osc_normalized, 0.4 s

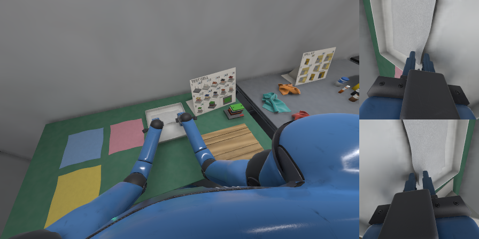R 631 -188 834, 57 0 -82, 82 0 57, 20. L 633 -6 834, 57 0 -82, -82 -1 -57, 20. Base. Head -17 54. Camera 100 -22 1613, 55 -17 -81, -30 -95 0

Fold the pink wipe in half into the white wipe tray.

[-0.130, 0.001, 0.133, 0.006, 0.078, 0.000, 0.26, -0.129, -0.003, 0.130, 0.002, 0.075, -0.001, 0.33, 0.000, 0.000, 0.000, 0.000, 0.000]
